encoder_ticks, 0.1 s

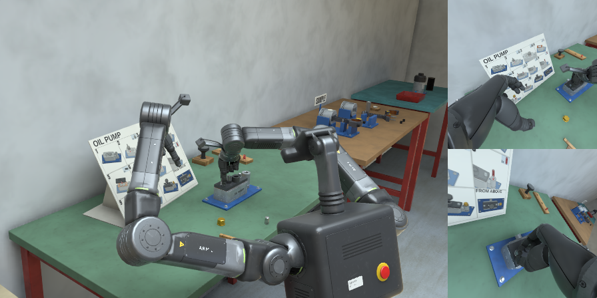R joints 142 -1 -97 73 85 -99 98, 594 54 84, 1 -1 -100, 88 -48 1, 3, tips 13 33 124, 16 59 126, 7 44 64, -10 41 58, -22 41 52. L joints 3 109 69 97 115 -89 52, 457 332 260, 8 -50 -86, -99 -17 1, 70, tips 15 -4 125, 24 -89 126, 6 -89 126, -10 -40 66, -22 -39 60. Torso joints 79. Base. Camera -636 844 714, 80 -51 -33, -52 -85 5
3660,2031,948,2879,3014,918,3164,3,13,33,124,16,59,126,7,44,64,-10,41,58,-22,41,52,2082,3289,2835,3147,3360,1040,2639,70,15,-4,125,24,-89,126,6,-89,126,-10,-40,66,-22,-39,60,79,0,0,2048

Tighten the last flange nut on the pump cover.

3655,2065,964,2918,3000,959,3104,5,14,32,124,16,61,126,7,44,65,-10,41,58,-21,41,52,2082,3290,2835,3147,3361,1040,2639,70,15,-4,125,24,-89,126,6,-89,126,-10,-41,66,-21,-39,59,79,0,0,2048
